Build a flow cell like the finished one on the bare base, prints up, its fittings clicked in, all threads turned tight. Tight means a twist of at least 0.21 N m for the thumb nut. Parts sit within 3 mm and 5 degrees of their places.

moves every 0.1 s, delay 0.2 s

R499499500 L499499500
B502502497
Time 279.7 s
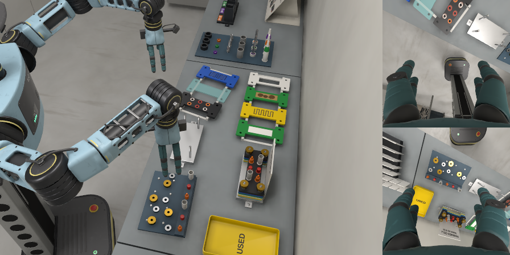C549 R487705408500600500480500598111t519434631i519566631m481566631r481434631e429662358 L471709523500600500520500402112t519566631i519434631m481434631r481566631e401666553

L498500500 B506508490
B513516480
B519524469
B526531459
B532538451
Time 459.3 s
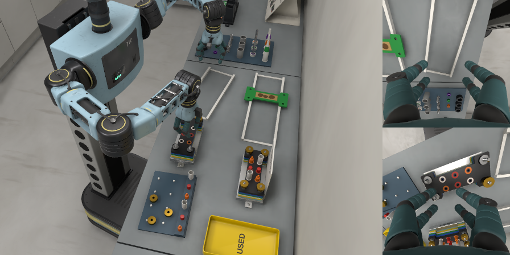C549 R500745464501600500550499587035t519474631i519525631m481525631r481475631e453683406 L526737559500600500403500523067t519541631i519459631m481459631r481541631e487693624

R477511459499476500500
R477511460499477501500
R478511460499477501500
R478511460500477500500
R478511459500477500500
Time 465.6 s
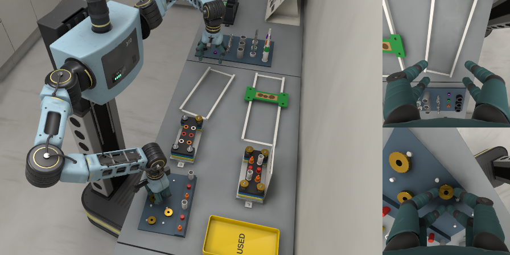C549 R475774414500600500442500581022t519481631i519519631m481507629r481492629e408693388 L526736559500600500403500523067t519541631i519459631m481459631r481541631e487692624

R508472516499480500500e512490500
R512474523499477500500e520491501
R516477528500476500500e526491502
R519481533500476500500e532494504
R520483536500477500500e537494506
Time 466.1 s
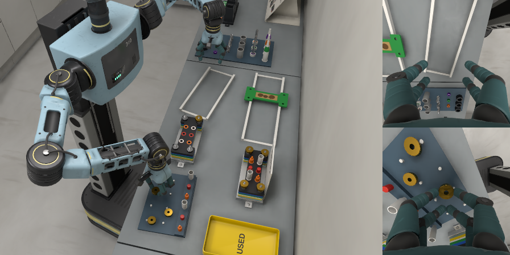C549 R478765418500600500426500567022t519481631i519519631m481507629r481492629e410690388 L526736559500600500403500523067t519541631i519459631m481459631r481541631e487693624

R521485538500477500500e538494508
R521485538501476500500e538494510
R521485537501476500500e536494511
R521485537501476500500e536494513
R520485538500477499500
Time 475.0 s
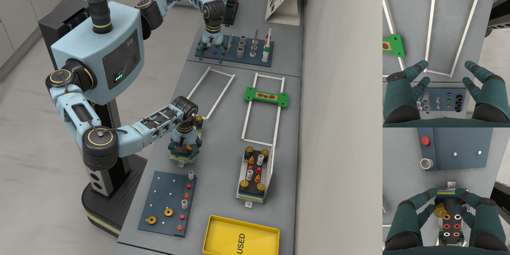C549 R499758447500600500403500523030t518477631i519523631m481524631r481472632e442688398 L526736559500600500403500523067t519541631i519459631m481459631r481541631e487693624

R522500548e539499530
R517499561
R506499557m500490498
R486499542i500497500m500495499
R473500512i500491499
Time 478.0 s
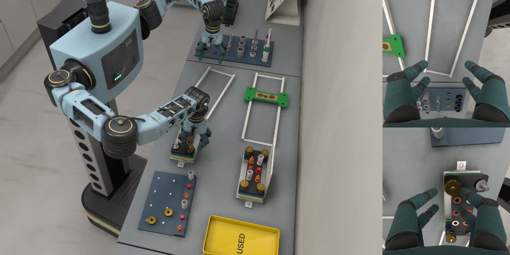C549 R508759463499600500403500523035t518476631i519528632m481524631r481477631e455688408 L526736559500600500403500523067t519541631i519459631m481459631r481541631e487693624

R476499451e463497467
R480500437e458495468
R490500442t501509498
R510500458t501504499
R524500488t500501500r500509499
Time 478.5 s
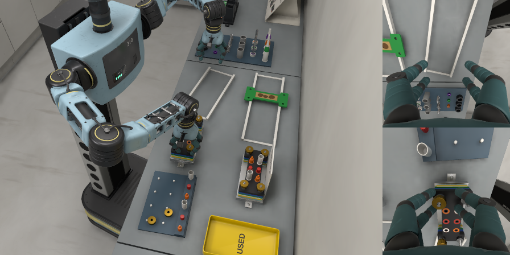C549 R499759452501600500403501522032t518475631i519523631m481524631r481468632e446687401 L526737560500600500403500523067t519541631i519459631m481459631r481541631e487693624

R528500522r500504499
R517500543499496500500r500501500
R500499547500489499500m500499500
R491499537500483499500m500490499
R488499520500479500500m500495500e505498504
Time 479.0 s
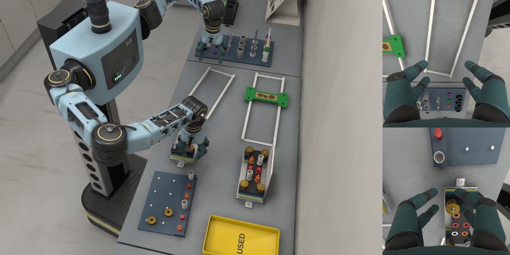C549 R506759452499600500402500521030t518477631i519523631m481530631r481477631e448688403 L526736559500600500403500523067t519541631i519459631m481459631r481541631e487693624

R491499507500476500500m500498500e501497500
R493499500500475500500e499496499
R495500499500479500500
hold
hold
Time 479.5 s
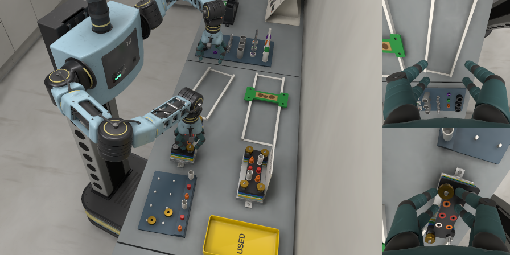C549 R503759460500600500401500489031t518477631i519524631m481523631r481477631e452687405 L526736559500600500403500523067t519541631i519459631m481459631r481541631e487693624

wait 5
R498499499
hold
hold
hold
Rt500506500i500495500m500494500r500506500
Rt500512500i500488500m500488500r500512500
Rt500508500
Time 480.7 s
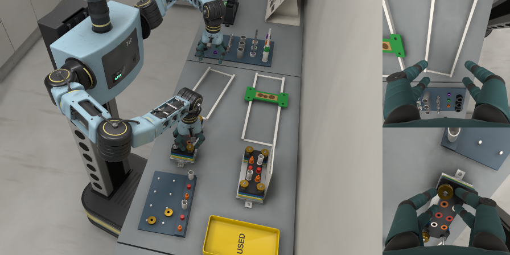C549 R502759460500600499402500482031t518477631i519524631m481523631r481477631e451687405 L526737559500600500403500523067t519541631i519459631m481459631r481541631e487692624

Rt500503498i500496498m500496498r500504498
Rt500516492i500477488m500481489r500519489
Rt500528484i500461474m500467476r500533476
R499500500501501500500t500533481i500457468m500465472r500535472
R500499500501507500500m500471476r500529476
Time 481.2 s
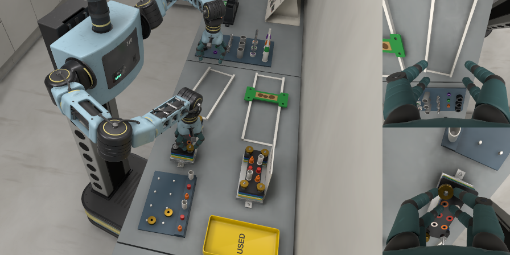C549 R502759460500600499402500482021t518481631i519518631m481509628r481490628e451687405 L526737559500600500403500523067t519541631i519459631m481459631r481541631e487692624

R501499500500515500500t501531482m500471477r500529477
R502499500500521499500i500457468
R502499500500524499500
R502499499500524499500
R502499499500523500500
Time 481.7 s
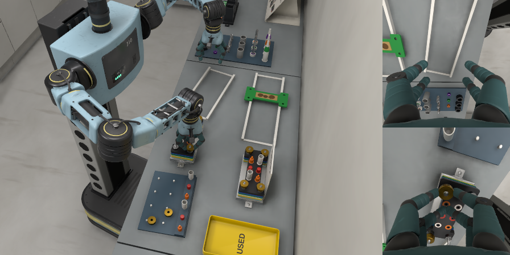C549 R503759460499600500400499494019t518482630i519517630m481505626r481495626e452688405 L526737559500600500403500523067t519541631i519459631m481459631r481541631e487693624

R501499499500519500500
R501499499500515500500
R500499499500511500500
R500499499500509500500
R500499499500509500500e501496500
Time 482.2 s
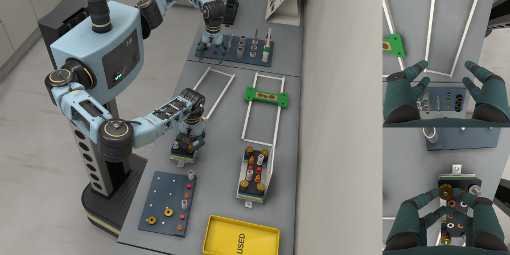C549 R504759460500600500403500523019t518482630i519518630m481505626r481495626e452688405 L526737559500600500403500523067t519541631i519459631m481459631r481541631e487692624

R500499499500509499500
R499499499499509499500
R499499499500509500500
R500499499500509500500
R500499499500509500500
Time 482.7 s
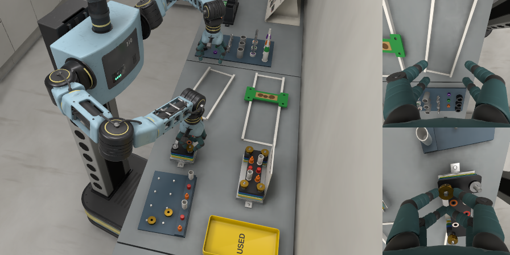C549 R505759459500600500406500535019t518482630i519518630m481505626r481495626e452688406 L526737559500600500403500523067t519541631i519459631m481459631r481541631e487693624

R500499499500509500500
R500499499500509500500
hold
R498500500500498500500
hold
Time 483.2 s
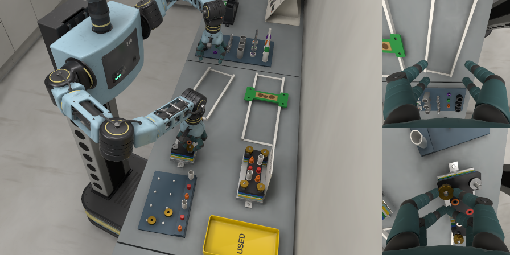C549 R505759459499600500411499545019t518482630i519518630m481505626r481495626e452688406 L526736559500600500403500523067t519541631i519459631m481459631r481541631e487693624

hold
hold
hold
Rt500519492i500470484m500481488r500519488
Rt500503499i500494498m500497498r500503498
Rt500498500i500502500m500502500r500498500
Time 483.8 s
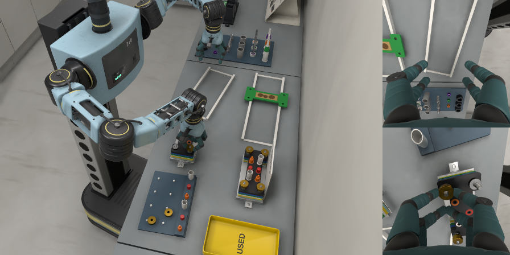C549 R505759459499600500409499542019t518482630i519518630m481505626r481495626e452688406 L526737559500600500403500523067t519541631i519459631m481459631r481541631e487693624

Rt500497500i500504500m500503500r500497500
R499501499t500497500m500503500r500497500
R499499499500501499500i500502500
R499493499500505499500m500503501r500497501
R498485498500509500500t501500500m500509503r500491503
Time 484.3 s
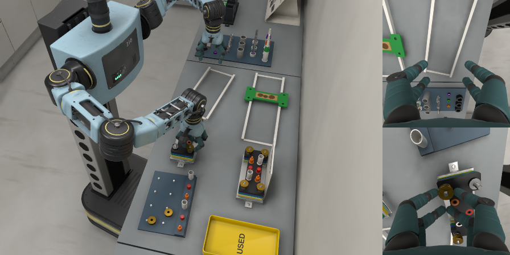C549 R505759459499600500410499543027t518478630i519521631m481508626r481492626e452688406 L526737559500600500403500523067t519541631i519459631m481459631r481541631e487693624

R496479494500516500500m500511504r500489504
R494478490500520500500i500501500m500510503r500490503
R492481485500523500500t500499500m500507502r500493502
R490485480500524500500t500497500i500503500m500507501r500494501
R488490476500524500500m500505501r500495501
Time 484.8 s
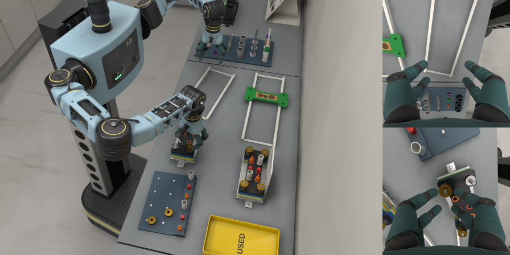C549 R505754458500600500417500556029t519477630i519522631m481518630r481481630e451686404 L526737559500600500403500523067t519541631i519459631m481459631r481541631e487693624

R487495473500524500500t500498501e480495486
R486499471500524500500e477497485
R485501468500524500500e475499485
R484503467500524500500m500501500e473502485
R483504465500524500500e472502486
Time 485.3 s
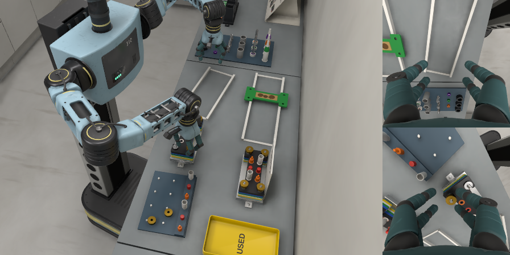C549 R500750448500600500442500581034t519474631i519525631m481525631r481475631e442683398 L526736559500600500403500523067t519541631i519459631m481459631r481541631e487692624

R483505465500524500500e471500487
R483506465500524500500
R483506465500524500500
R483506465500524501500
R483506465500524501500
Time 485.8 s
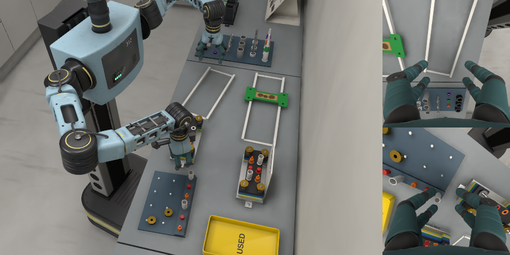C549 R494751434501600501473500596035t519474631i519525631m481525631r481475631e430684392 L526737559500600500403500523067t519541631i519459631m481459631r481541631e487693624

R484506465500524500500
R484505465499524500500
R484505465499524500500
R483505465499524500500
R483505465500524500500
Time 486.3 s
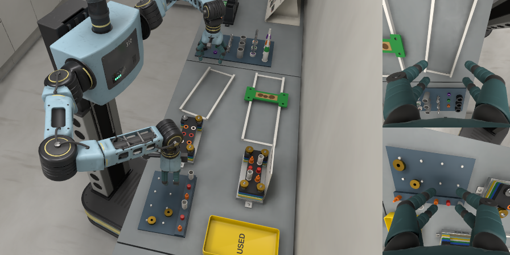C549 R487754419501600501508499600035t519474631i519525631m481525631r481475631e418686389 L526736559500600500403500523067t519541631i519459631m481459631r481541631e487693624

R483506465500524500500
R484506465500524500500
R484506465500524500500e481500499
R484505465500524500500
R484506466499524500500
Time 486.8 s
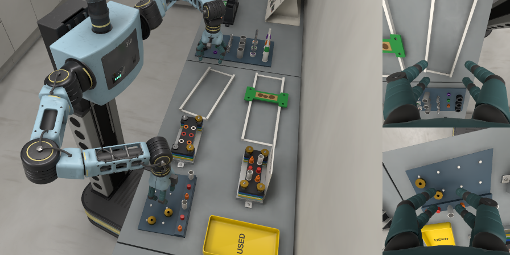C549 R481757404501600501542499591035t519474631i519525631m481525631r481475631e407687388 L526736559500600500403500523067t519541631i519459631m481459631r481541631e487693624

R484507468499524500500
R487510473499523500500
R489513478500521500500
R493517486500519501500
R496519493500517501500
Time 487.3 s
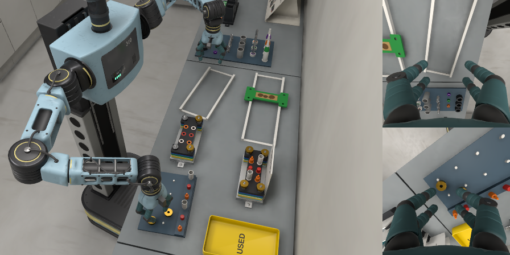C549 R475760390501600500571499571035t519474631i519525631m481525631r481475631e399688388 L526736559500600500403500523067t519541631i519459631m481459631r481541631e487692624

R498518498500513500500
R499515500500509500500
R499509501
hold
hold
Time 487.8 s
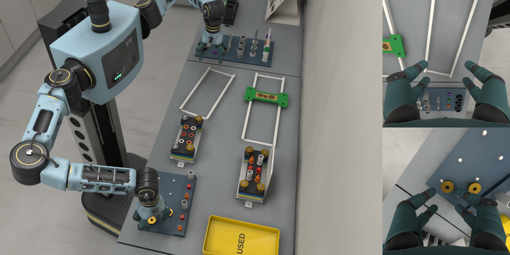C549 R473767386500600500585500552035t519474631i519525631m481525631r481475631e399690388 L526736559500600500403500523067t519541631i519459631m481459631r481541631e487692624

hold
hold
hold
hold
R500499501
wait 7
R500507500
R501514499
R501517499
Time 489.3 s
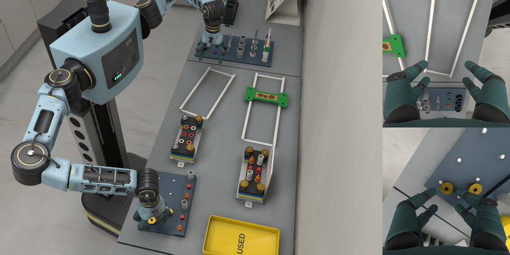C549 R473768386500600500586500551035t519474631i519525631m481525631r481475631e400690388 L526736559500600500403500523067t519541631i519459631m481459631r481541631e487692624

R500514499
R499508500
hold
hold
Rt500507499i500495500m500495500r500506500
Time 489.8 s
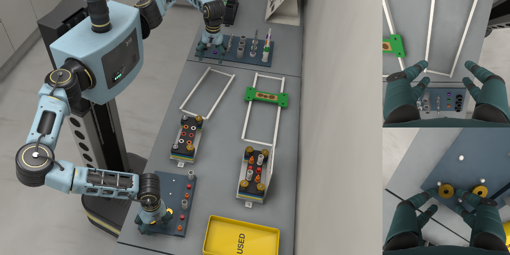C549 R474773386500600500586500551035t519474631i519525631m481525631r481475631e402692388 L526736559500600500403500523067t519541631i519459631m481459631r481541631e487692624

Rt500503499i500499500m500498500r500502500
Rt500505499i500493499m500493499r500507499
Rt500504500i500496500m500496500r500505500
Rm500496500
Rt500498501i500502501m500496501r500504501
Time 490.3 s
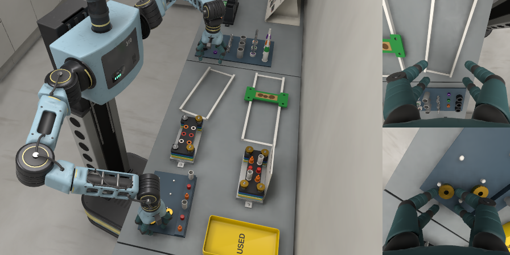C549 R474774386500600500586500551027t519478631i519522631m481522631r481478631e402692388 L526736559500600500403500523067t519541631i519459631m481459631r481541631e487692624

Rt500498500m500496500r500504500
Rt500501500i500498500m500499500r500501500
Rt500506498i500492498m500496498r500505498
Rt500507498i500490497m500494497r500507497
Rm500494498
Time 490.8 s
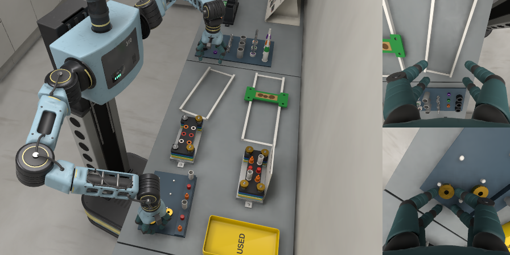C549 R474774386500600500586500551026t519479631i519522631m481516631r481484631e402692388 L526736559500600500403500523067t519541631i519459631m481459631r481541631e487692624

Rt500506499
hold
hold
hold
R500486504500501500500
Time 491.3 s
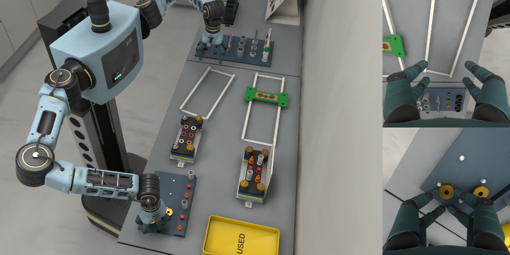C549 R474774386500600500586500551022t519481631i519520631m481510629r481491628e402692388 L526736559500600500403500523067t519541631i519459631m481459631r481541631e487692624

R501473509500502500500
R505462522500504499500
R508461536500506500500e504488499 Le501501500
R512467551500506500500
R515474560500506500500
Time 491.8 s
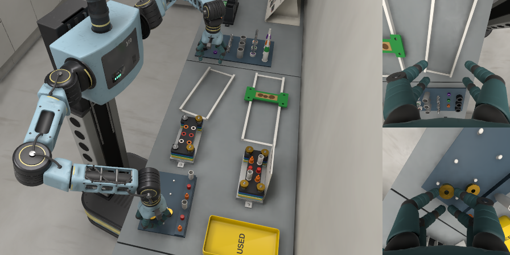C549 R474767389501600500587500550022t519481631i519520631m481510628r481491628e400690388 L526736559500600500403500523067t519541631i519459631m481459631r481541631e487692624

R516480565500506500500
R517483566500506500500
R516485567501506500500e542493504
R516485568501506500500e545492506
R516485568501506500500e548491509
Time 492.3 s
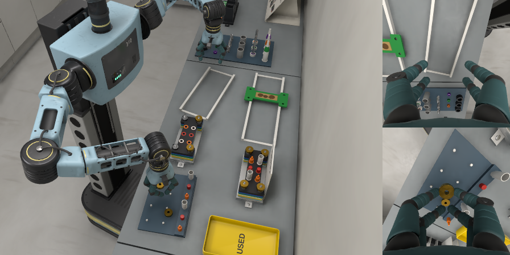C549 R481756412501600499591500541022t519481631i519520631m481510628r481491628e409687388 L526736559500600500403500523067t519541631i519459631m481459631r481541631e487692624

R515485567501506500500e550494513
R515486564501505500500e552493518
R514488559501505500500
R511495547501504500500
R507502534501504500500
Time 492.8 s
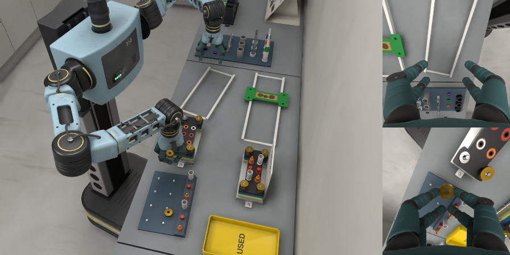C549 R488750440500600499594500533022t519481631i519520631m481510628r481491628e429684392 L526736559500600500403500523067t519541631i519459631m481459631r481541631e487692624

R503510519
R501514508501502499500
R500512502
hold
hold
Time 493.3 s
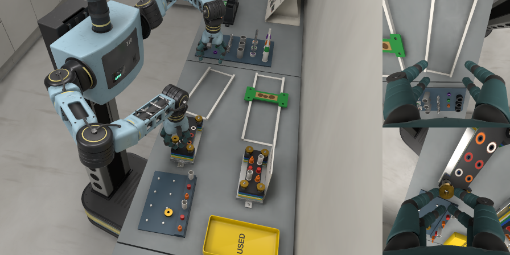C549 R491751454500600499596500529022t519482631i519520631m481510628r481491628e441684397 L526737559500600500403500523067t519541631i519459631m481459631r481541631e487692624

hold
hold
R498499499
hold
hold
hold
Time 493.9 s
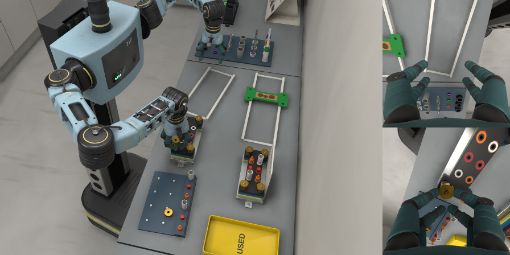C549 R491753454501600500596499528022t519482631i519520631m481510628r481491628e441685397 L526737559500600500403500523067t519541631i519459631m481459631r481541631e487692624

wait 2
R498501499
R498503499
R498505499
R498507499
R498509499
R498511500500501500500
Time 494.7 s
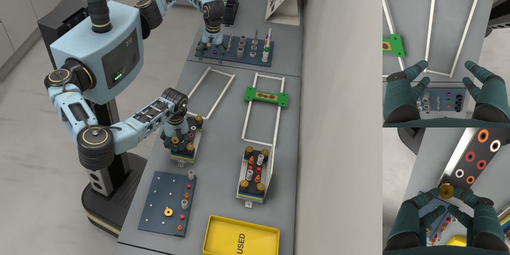C549 R491754454501600500596499528022t519482631i519520631m481510628r481491628e441685397 L526736559500600500403500523067t519541631i519459631m481459631r481541631e487692624

R498508500500507499500
R497505500500514499500
R496502499500520499500
R495500499500522500500e498500498
R495500500500522500500e499498500
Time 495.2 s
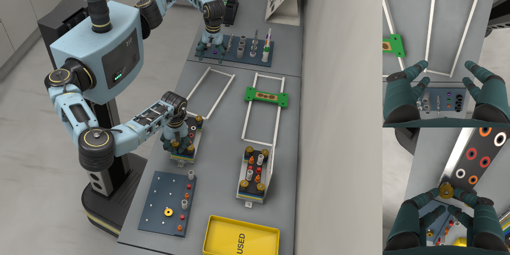C549 R490757454501600500598499519022t518481631i519520631m481510628r481491628e441687397 L526736559500600500403500523067t519541631i519459631m481459631r481541631e487692624

R495500500500522500500
R495501500500522500500
R496501500500521500500
R497501500500515500500
hold
